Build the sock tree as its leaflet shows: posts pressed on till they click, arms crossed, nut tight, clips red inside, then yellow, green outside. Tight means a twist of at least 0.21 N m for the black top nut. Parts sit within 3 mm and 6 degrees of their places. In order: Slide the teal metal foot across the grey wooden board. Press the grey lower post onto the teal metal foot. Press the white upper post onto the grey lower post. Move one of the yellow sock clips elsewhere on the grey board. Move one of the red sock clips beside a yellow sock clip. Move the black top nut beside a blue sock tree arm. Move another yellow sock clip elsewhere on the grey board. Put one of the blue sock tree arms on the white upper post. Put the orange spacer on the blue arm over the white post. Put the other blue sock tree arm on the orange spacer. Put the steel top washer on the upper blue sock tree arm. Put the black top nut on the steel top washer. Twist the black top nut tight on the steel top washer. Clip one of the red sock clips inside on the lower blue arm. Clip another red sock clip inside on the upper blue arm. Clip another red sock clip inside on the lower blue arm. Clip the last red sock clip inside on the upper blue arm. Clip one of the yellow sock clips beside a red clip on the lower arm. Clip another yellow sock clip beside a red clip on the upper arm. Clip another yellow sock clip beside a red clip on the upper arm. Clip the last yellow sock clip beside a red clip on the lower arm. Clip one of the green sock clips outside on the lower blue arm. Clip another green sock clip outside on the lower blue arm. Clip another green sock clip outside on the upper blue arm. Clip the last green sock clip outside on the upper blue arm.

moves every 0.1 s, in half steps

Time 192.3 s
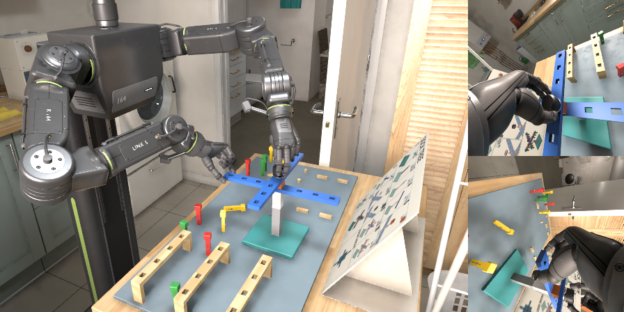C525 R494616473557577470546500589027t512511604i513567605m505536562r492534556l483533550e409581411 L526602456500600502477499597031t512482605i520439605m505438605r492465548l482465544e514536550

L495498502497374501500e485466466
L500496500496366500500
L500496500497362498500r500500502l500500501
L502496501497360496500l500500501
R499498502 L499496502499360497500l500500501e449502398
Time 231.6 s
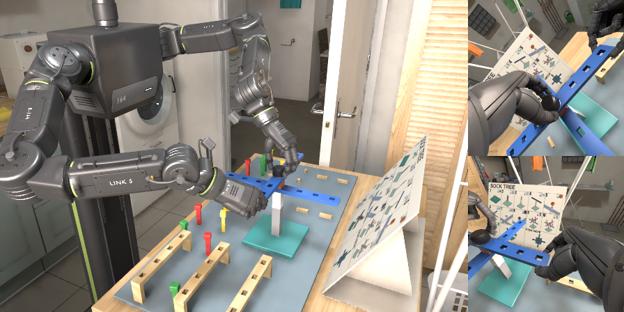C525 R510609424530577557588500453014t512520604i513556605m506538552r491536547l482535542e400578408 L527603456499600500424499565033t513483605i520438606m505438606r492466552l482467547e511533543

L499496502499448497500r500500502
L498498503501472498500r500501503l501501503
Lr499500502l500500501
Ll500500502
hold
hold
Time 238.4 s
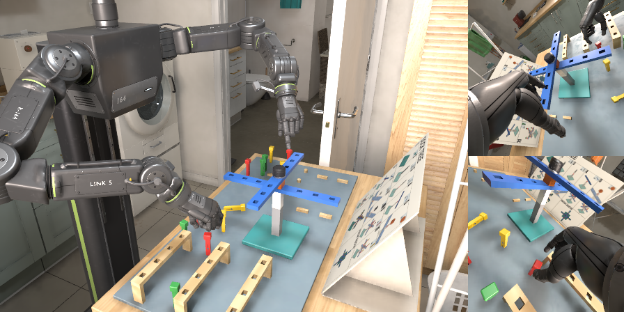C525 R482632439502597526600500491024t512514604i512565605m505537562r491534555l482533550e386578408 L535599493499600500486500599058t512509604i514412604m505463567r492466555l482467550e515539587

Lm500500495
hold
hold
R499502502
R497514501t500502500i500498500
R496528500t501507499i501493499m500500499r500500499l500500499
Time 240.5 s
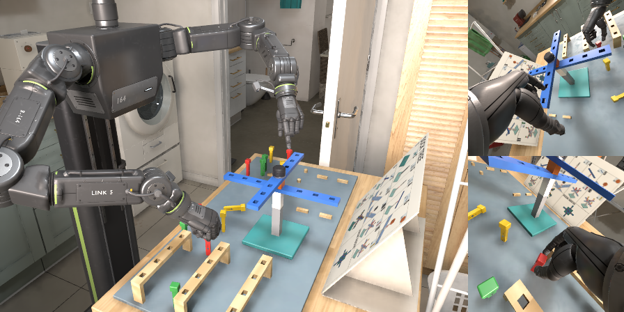C525 R481639439503597526600500490015t513519604i513558605m505537562r492534556l482533550e386580409 L535600494499600500486500599052t513505604i513418605m505463563r492466555l482467550e515539588

Rt500504500i500496500 L513530567500480500500t500488500i500511500e486504550
Rt500504500i500495500e506496497 L515536584500478500500t500487500i500513500
Rt500504500i500494500 L517540592500474500500t500497500i500503500
Rt500504500 L517544597501474498500t500493500i500506500m500500499r500500499l500500499
Rt500503499i500496499r500500499 L519546598501472498500t500498500m500501500r500499500l500500501
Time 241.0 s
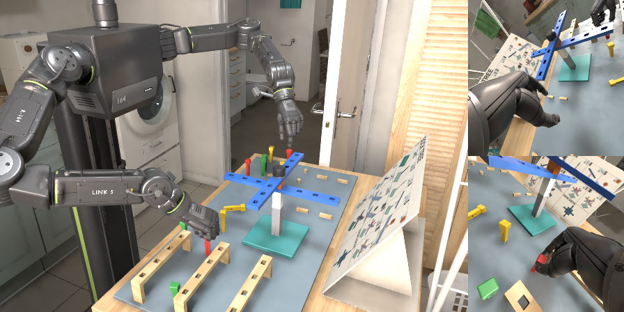C525 R482639439503597526600500490007t513524605i513552606m505537562r492534556l482533550e387580409 L538607510500600500469500595027t512488605i513433605m505463562r492466555l482467550e511541601

R502486501t501508498i502492497m501500498r500500498l500500498 L519546598500472500500i500505500m500501500r500500501
R505462503500502500500t501512496i502489495m501500497r500500497 L519546598500472500500i500501500m500500501r500500501l500500501
R519430504500506500500l501500498 L519544598500472500500t500494499i500506499m500499499r500500499l500500499
R535402508500510500500t501513496i502488496m500500497r500500498l501500498 L519544598502472501500t500498500i500501500m500499500r500500499l500500499
R549384511500512500500r500500498 L521544599502472501500t500497500i500503500e466510549
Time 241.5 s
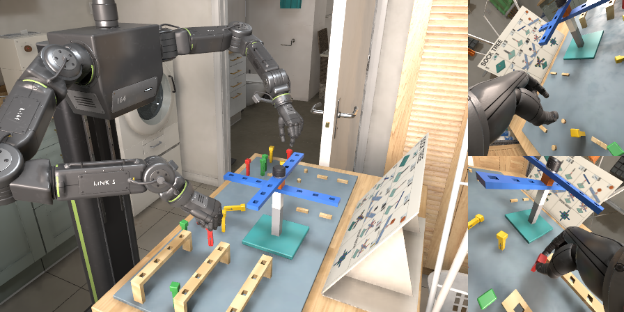C525 R484630440503597526599500487006t513525604i513551605m506537559r492534553l483533548e389578407 L543617530500600499451500587018t513482604i513440605m505463562r492466555l482467550e503546615

R558374512500514500500m500500497r500500498l500500498 L519546598500472500500t500501500i500498500r500500501
R559372513500516500500 L519546598500472500500
R559372513500516500500m500500497r500500498l500500498 L519546598501472498500
R561372514500516500500 L518544595501472498500
R564374513500516500500e593460502 L517540589501474498500
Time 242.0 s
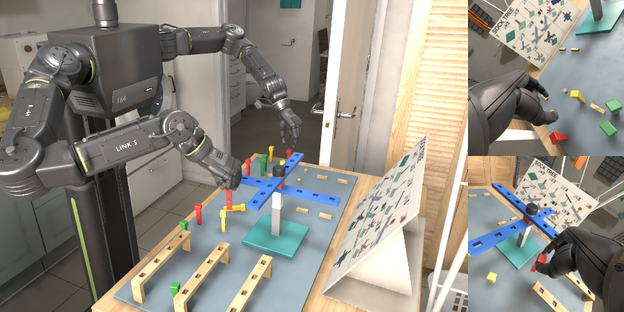C525 R497604442506597526597500477006t513526604i514551605m506537555r492534550l482533545e402575407 L547627550500600500435500576020t513483604i513438605m505463562r492466556l482467550e496548624

R575380514498518499500t502512497m500501498r500501498l500501499e600438501 L515536579500478500500
R587394516498520499500e607418505 L512528564502482501500
R603428521498522499500e611414514 L507520545500488500500
R615470520500522500500e611434530 L502510524500492500500
R619512521500522500500i501488496r500501499l500501499e606472548
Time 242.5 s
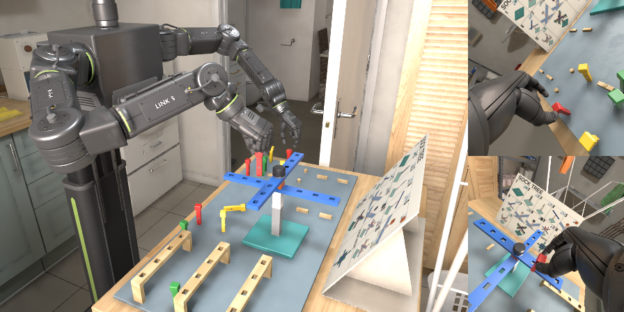C525 R516586446509597524593501463006t513526604i514551605m506538553r492535548l482534544e424561409 L550633563500600499426500567020t512483604i513438605m505463562r492466556l482467550e492550628

R617544520499520497500e599502560
R604558519499516497500
R584556517499512497500
R556542511499508497500
R528526507
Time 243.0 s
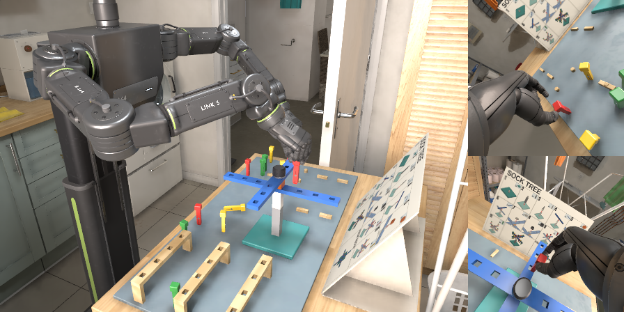C525 R537595449511597523589501454006t513526604i513551605m506538553r492535547l482535543e441562420 L550633563500600499425500567020t512483604i513438605m505463562r492466556l482467550e492550628

hold
hold
hold
hold
hold
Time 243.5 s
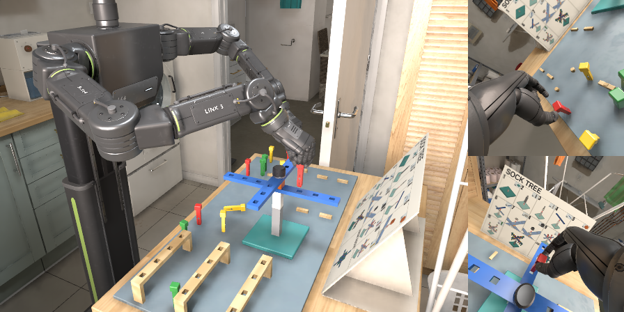C525 R539597450512597523588500453006t513526604i513551605m506538553r492535547l482535543e442563421 L550633563500600499425500567020t512483604i513438605m505463562r492466556l482467550e492550628

hold
R497500498 L497498498
hold
hold
L497498498
R497498498
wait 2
R496500495502502501500 L497514498503502499500
R497502494 L498528499503504499500
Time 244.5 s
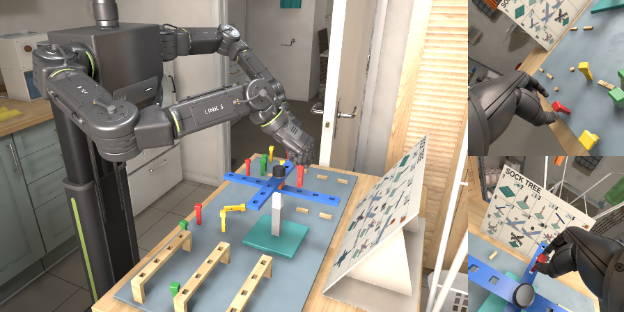C525 R538597449512597523588501452006t513526604i513551605m506538553r492535547l482535543e442563421 L550634563500600500426500567020t512483604i513438605m505463562r492466556l482467550e492550628

R497512494 L498536499
R497522496 L498532499500502500500
R497532498 L497522498
R497538498
R496546500
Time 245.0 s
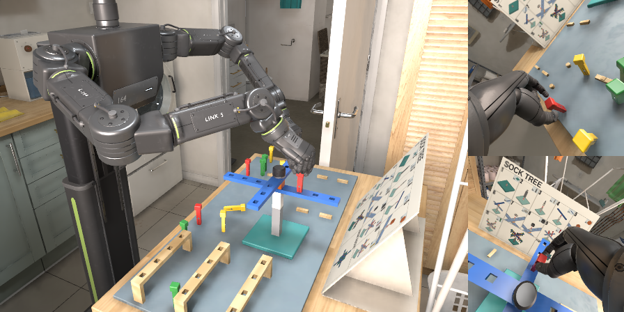C525 R539603448512597523588501452006t513526604i513551605m506538553r492535547l482535543e442565422 L550639563500600500427500568020t512483604i513438605m505463562r492466556l482467550e494551625

R497552501
R497552501
R497550501
R497534498
hold
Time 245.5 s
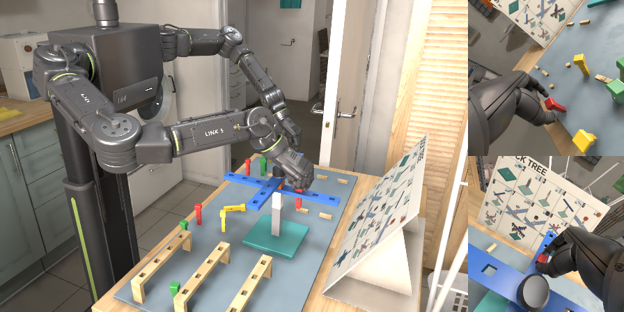C525 R539612449512597524588501452006t513526604i513551605m506538553r492535547l482535543e441570423 L550639563500600500427500568020t512483604i513438605m505463562r492466556l482467550e494551625

R497506498
hold
hold
R497488501
R497476501e506482497
R497464501
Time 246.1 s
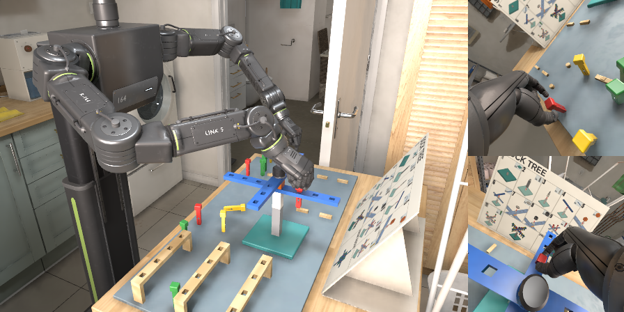C525 R539611449512596524588501452006t513526604i513551605m506538553r492535547l482535543e441570423 L550639563500600500427500568020t512483604i513438605m505463562r492466556l482467550e494551625

R497460498
R497458498
R496458500
R497460501
R497460501
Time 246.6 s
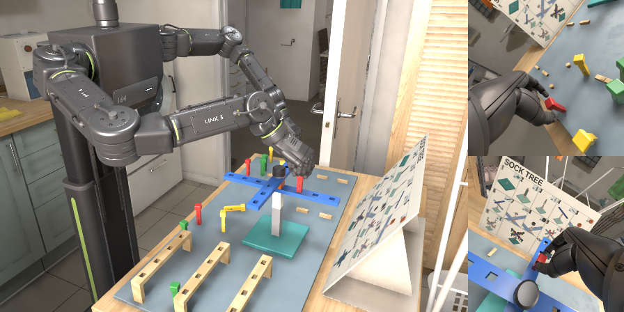C525 R539603449512597523588501452006t513526604i513551605m506538553r492535547l482535543e441566422 L550639563500600500427500568020t512483604i513438605m505463562r492466556l482467550e494551625

R498460499
R497464498
R497474498
hold
hold
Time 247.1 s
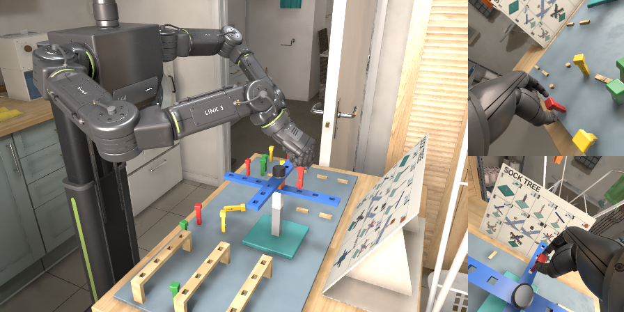C525 R539597449512597523588501452006t513526604i513551605m506538553r492535547l482535543e442563421 L550639563500600500427500568020t512483604i513438605m505463562r492466556l482467550e494551625

hold
hold
R497510501
R497522501500498500500
R497532498
R497538498
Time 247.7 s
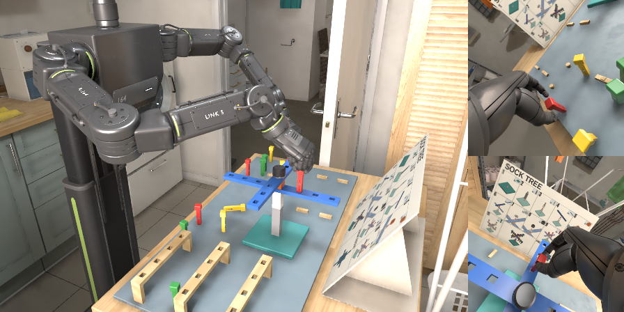C525 R539601449511597524588501453006t513526604i513551605m506538553r492535547l482535543e442565422 L550639563500600500427500568020t512483604i513438605m505463562r492466556l482467550e494551625

R497546498
R496552500
R497554501501500498500
R497552501
R497536498t500512496r499501499
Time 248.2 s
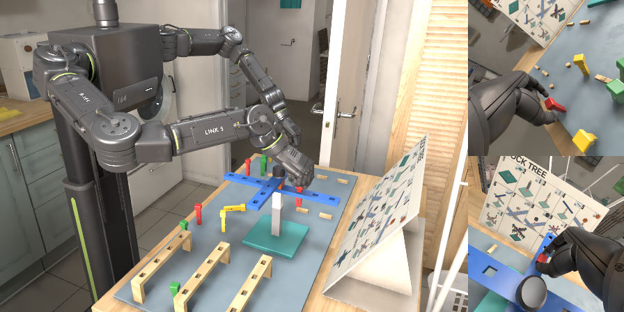C525 R539611449512596524588501453006t513526604i513551605m506538553r492535547l482535543e441570423 L550639563500600500427500568020t512483604i513438605m505463562r492466556l482467550e494551625

hold
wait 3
R498500499t500506498i501494498
R498498499t501500500i500499500
R497494501t500499500i500501500
R497488498t500499500i500502500e504488497
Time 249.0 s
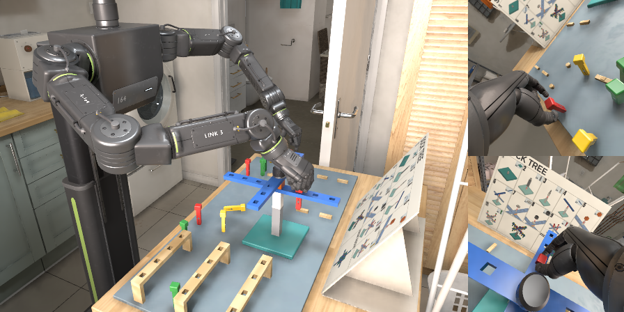C525 R539613449512596524588501453008t513524604i513552606m506538553r491536547l482535543e441571423 L550639563500600500427500568020t512483604i513438605m505463562r492466556l482467550e494552625

R494470494t500498500i500502500
R488450484499498502500t500498500i500503500
R477430464496494503500t500496500i500505500m500499503r500499503l500500501
R459420447492492502500m500499506l500498505
R430434457489488503500m500498506r500498506
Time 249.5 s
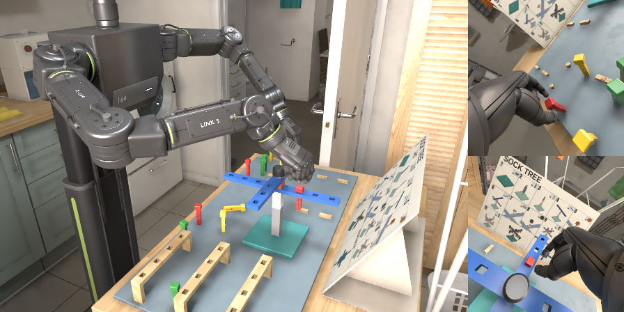C525 R536603444510597522589501455014t513520604i513558606m506537556r491535549l482534545e438565419 L550639563500600500427500568020t512483604i513438605m505463562r492466556l482467550e494551625

R404456479489486503500m500500505r500500504l500499502
R386490512488484505500m500500504r500500503l501500501e426490452
R381514537488486505500r500500502l501500501
R381532553490486506500 L497498501
R385542562490488506500l500500501
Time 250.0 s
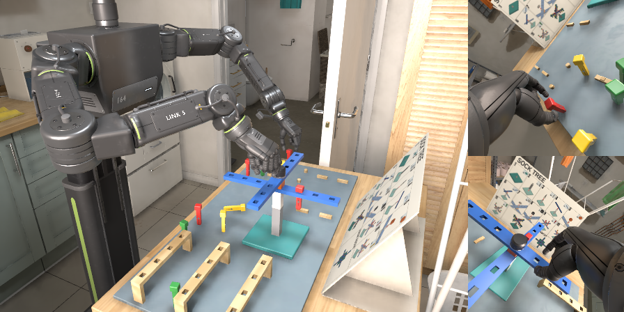C525 R517599444507599515593499463015t513519604i513559606m506536562r491534554l482533548e424564409 L550639563500600500427500568020t512483604i513438605m505463562r492466556l482467550e494551625

R386548565493488505500r500500501l500500502
R390548567491488504500e458518488
R391552565491488504500e466504488
R393558564491486504500r500499501e475506495
R398566564493486505500e480520503
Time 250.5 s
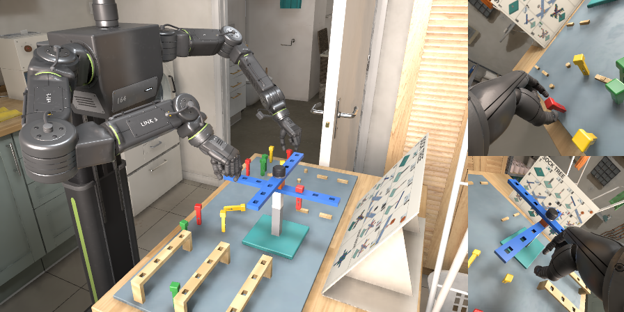C525 R493610458504600507596498472015t513519604i513559606m506536562r491534555l482533550e415567407 L550639563500600500427500568020t512483604i513438605m505463562r492466556l482467550e494552625

R403576563492488507500e481538505
R415584558493488505500e487550516
R427588553491488504500e492554518
R442580543494490503500e494548519
R455564535495492502500
